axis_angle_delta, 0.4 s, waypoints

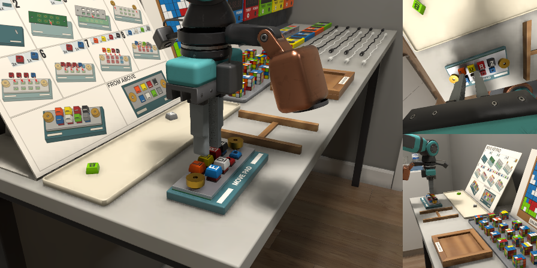R 417 522 65, -2 0 -100, 35 -94 0, 20. Camera 20 819 293, 74 -54 -40, -59 -81 -1

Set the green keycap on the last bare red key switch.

position: 8.4 8.8 -0.4; rotation: -0.02 0.22 -0.98 35.3; gripper: 2.3
